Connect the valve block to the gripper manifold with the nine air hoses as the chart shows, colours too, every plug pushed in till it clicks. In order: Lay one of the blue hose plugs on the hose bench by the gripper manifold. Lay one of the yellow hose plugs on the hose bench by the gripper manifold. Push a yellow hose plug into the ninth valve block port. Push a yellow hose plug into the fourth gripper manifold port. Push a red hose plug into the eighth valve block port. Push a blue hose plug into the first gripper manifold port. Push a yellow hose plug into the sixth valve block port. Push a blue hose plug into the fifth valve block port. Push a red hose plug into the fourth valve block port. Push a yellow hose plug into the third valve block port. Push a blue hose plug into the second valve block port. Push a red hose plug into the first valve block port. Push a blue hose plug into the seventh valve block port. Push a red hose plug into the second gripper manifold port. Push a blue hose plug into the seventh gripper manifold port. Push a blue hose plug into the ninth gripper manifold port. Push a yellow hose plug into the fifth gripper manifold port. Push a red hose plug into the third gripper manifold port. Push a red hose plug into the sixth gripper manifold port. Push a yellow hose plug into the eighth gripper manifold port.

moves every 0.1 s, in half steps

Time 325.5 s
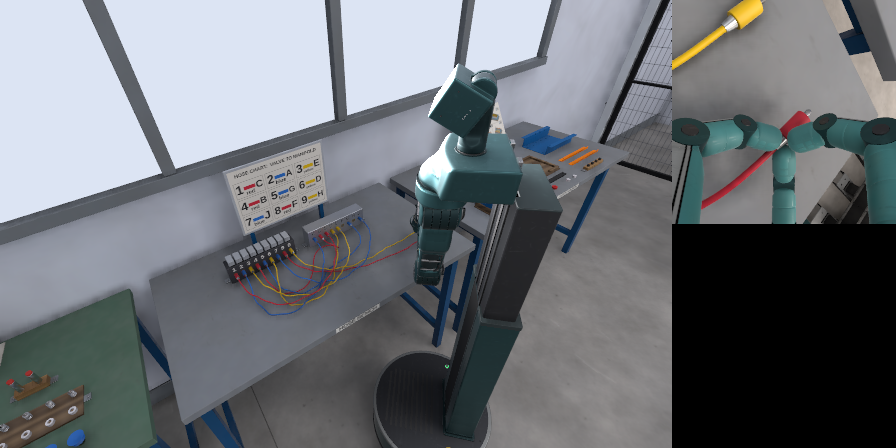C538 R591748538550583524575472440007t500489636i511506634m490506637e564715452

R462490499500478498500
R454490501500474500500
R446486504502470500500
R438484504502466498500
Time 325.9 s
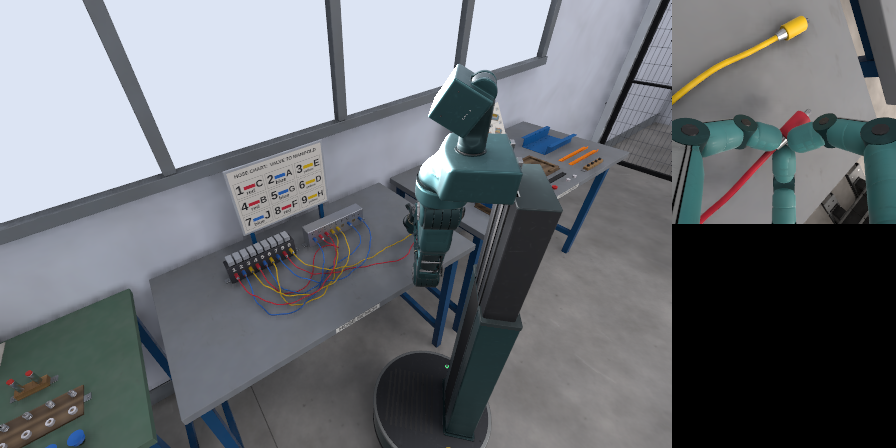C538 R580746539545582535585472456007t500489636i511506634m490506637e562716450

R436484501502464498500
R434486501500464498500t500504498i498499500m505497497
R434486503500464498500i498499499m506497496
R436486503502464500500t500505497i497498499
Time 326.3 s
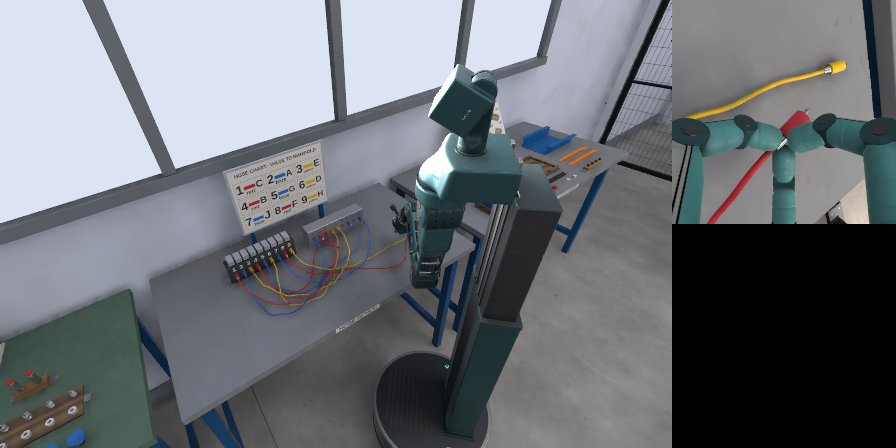C538 R565742540536581547593470480007t500489637i510506634m490506637e560716449

R438486504502464500500m507496495
R436488503502464500500
R436488503502464500500i498499499
R436490503502464500500t500506497
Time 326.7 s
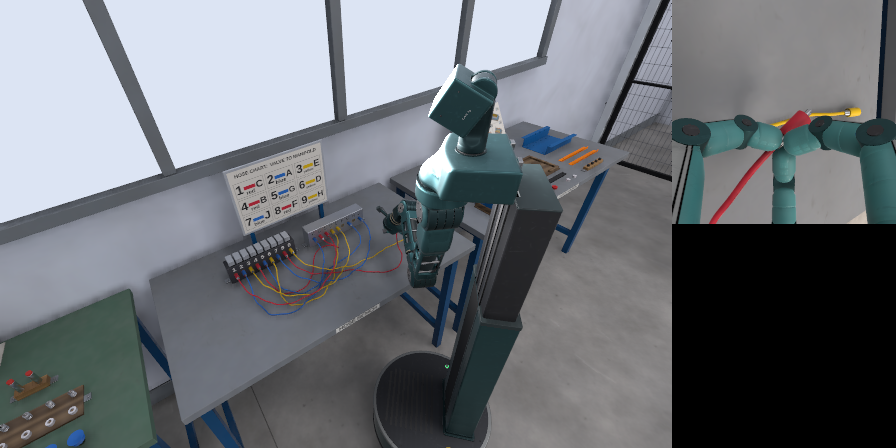C538 R551739541522580556595470506004t500489637i508504633m490506637e559716450

R436494503502464500500
R435496505502464500500
R436496503502464500500t500505497i500500501m507496496
R436496503502464500500i499500500m507496495
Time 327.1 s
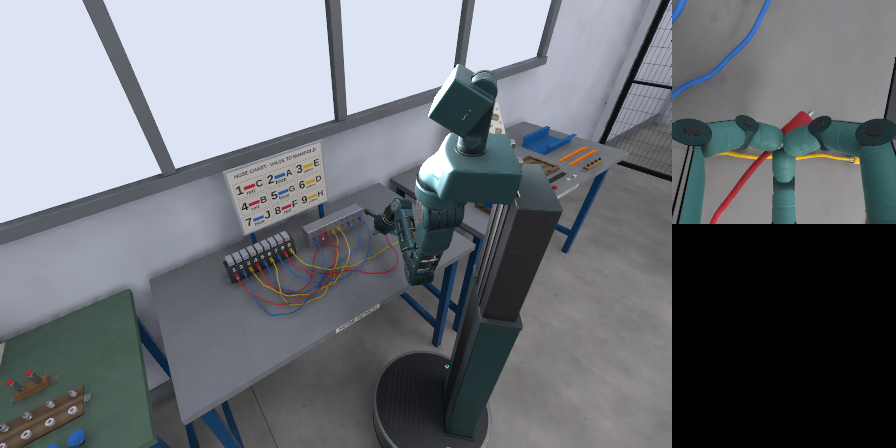C538 R536738542506579561590469531004t500490637i507504633m490506637e557715453

R438498504502464500500t500504497i501500501m506497496
R435500505502464500500t500505497i500500501m506496496
R435502505500464500500
R435502505502464502500
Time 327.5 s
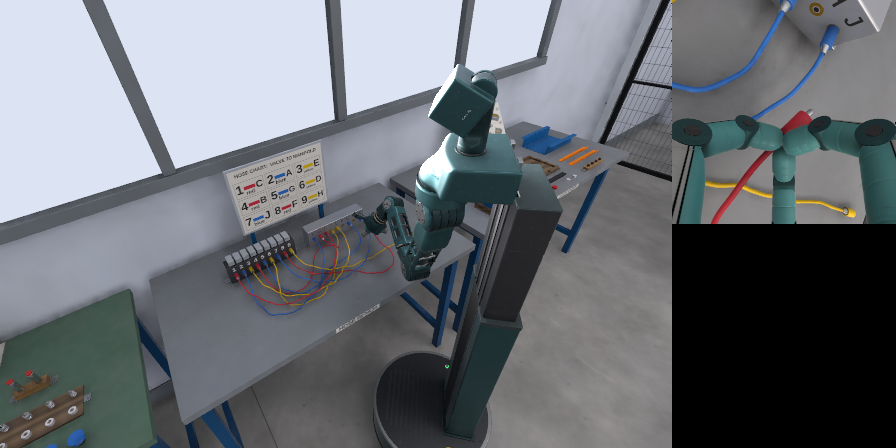C538 R521738543490578562578468554004t500490637i507504633m490506638e554713458

R435504507502464502500
R433510511502464502500
R430516521502466502500
R430524529502470500500
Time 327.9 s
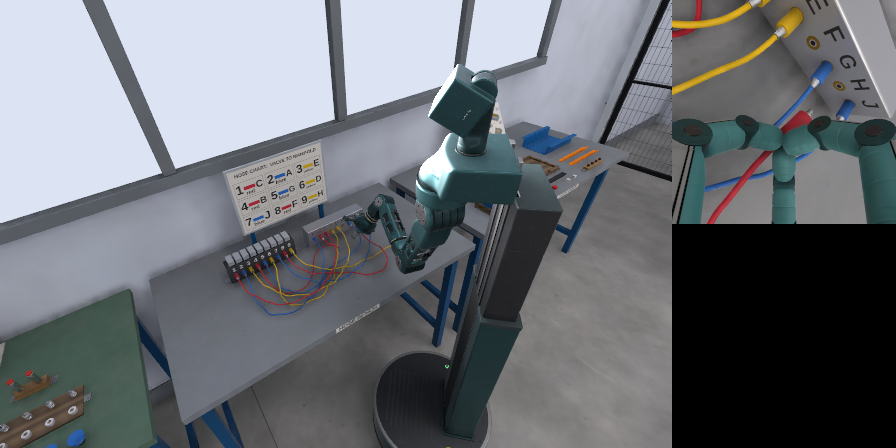C538 R506740546472577558562468572004t500490637i507504633m490506638e550710465

R441526534500478500500t500506496i499500500m507496495
R460526533500488500500m508495495
R474520526i498499499m508495494
R487512517
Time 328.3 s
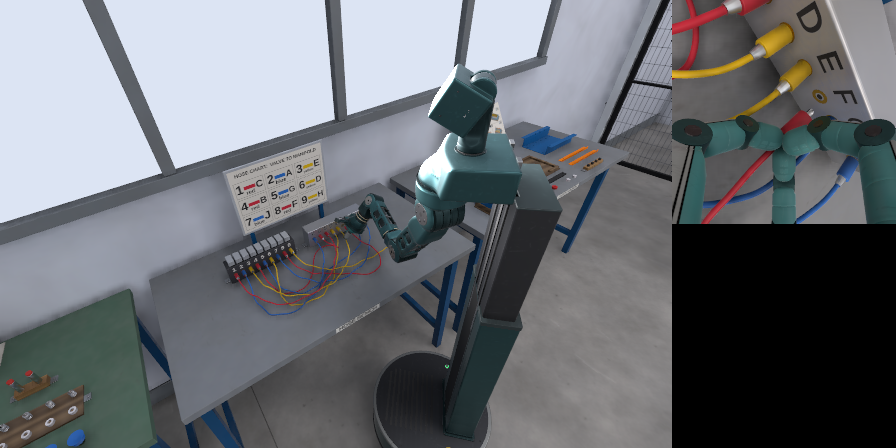C538 R496746553466577555553468578003t500490638i507504633m490506638e545705473

R495506510i499500500m508496495
Rt500505497i501500501m507496496
hold
Rm507496495
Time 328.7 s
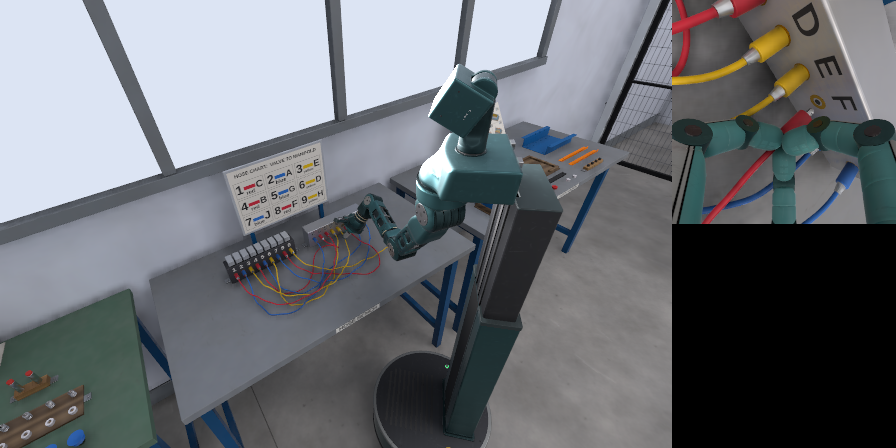C538 R495747554466577555553468578003t500490638i507504633m490506638e545705474

hold
R498500502498498500500
R496500504
R495500508498498500500
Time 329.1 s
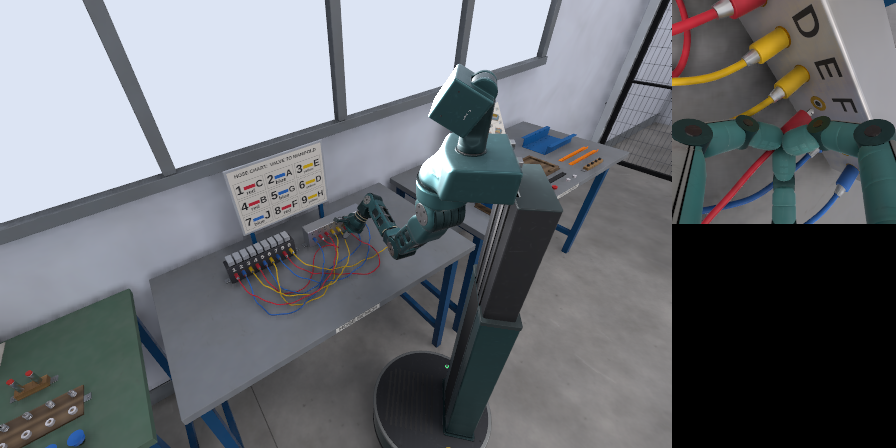C538 R495747554466577553552468579003t500490638i507504633m490506638e545704475

R495500508498498498500
R495498508496500498500
R495500508
R495500510
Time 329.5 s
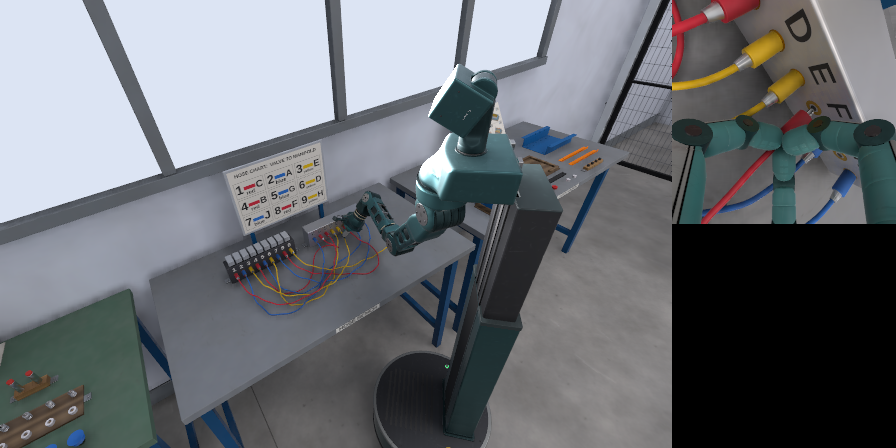C538 R494747556467579552552469580003t500490638i507504633m490506638e544702477

R493500510500498500500t500506496
R493500510i499500500
R493500510m508495494
R493500510500500500500t500507495i498499499
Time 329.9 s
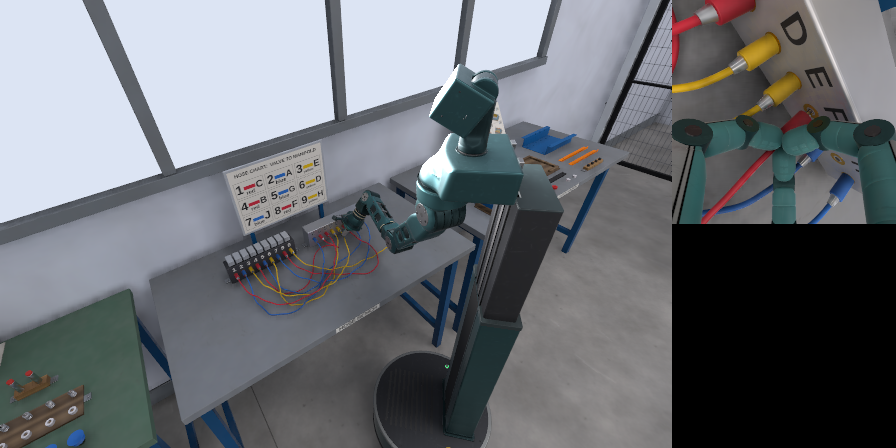C538 R494747557467579551551470580003t500490638i507504633m490506638e543701479

hold
hold
R491500513t500509494i497498498m511494492
R489498519t500513490i491495493m517490486
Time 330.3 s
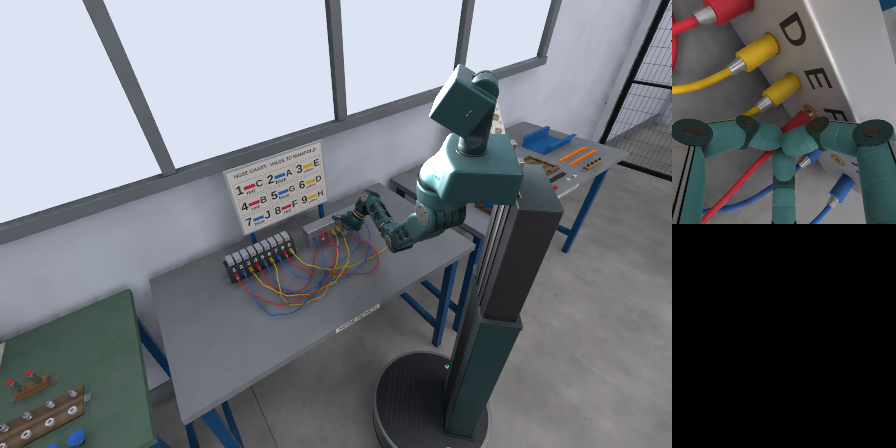C538 R493747557467580551551470581003t500490638i506504633m490506638e543700480

R484498523t500518486i486492487m522487479
R482498525t500518485m523487478
R480498531
R478498533
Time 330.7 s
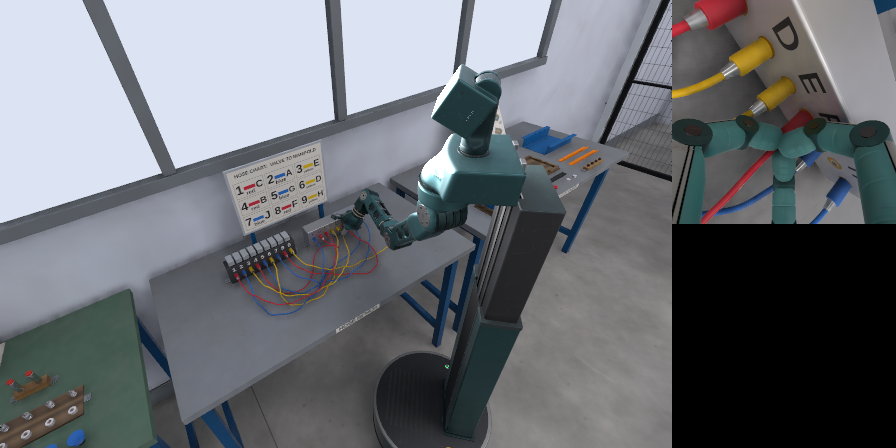C538 R493747558467580550551471581001t500490637i504503632m490506638e542698482

R480498531
Rt500518486
hold
hold
R489498515
